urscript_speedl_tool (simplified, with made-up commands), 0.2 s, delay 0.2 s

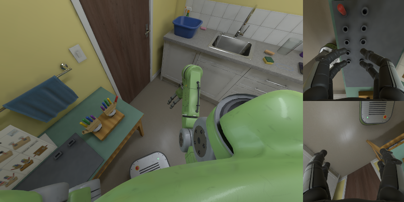R 195 589 378, 0 100 0, -93 0 -36, 126, tips 18 -74 147, 18 74 147, -18 74 147, -18 -74 147. L -635 694 -252, 4 100 5, -79 0 61, 32, tips 19 24 147, 18 -24 147, -18 -24 147, -18 25 147. Base. Camera 851, 0 84 55, 100 0 0

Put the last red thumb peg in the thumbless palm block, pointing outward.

right: speedl(in_tool([0.001, 0.002, -0.001, 0.00, 0.00, 0.00]), a=5)
right: rq_move(0)
right: set_thumb([0.000, 0.000, 0.000])
right: set_index([0.000, 0.000, 0.000])
right: set_middle([0.000, 0.000, 0.000])
right: set_ring([0.000, 0.000, 0.000])
left: speedl(in_tool([0.210, -0.061, 0.048, 0.02, 0.08, 0.04]), a=5)
left: rq_move(190)
left: set_thumb([0.000, 0.000, 0.000])
left: set_index([0.000, 0.000, 0.000])
left: set_middle([0.000, 0.000, 0.000])
left: set_ring([0.000, 0.000, 0.000])
set_base([0.000, 0.000, 0.00])
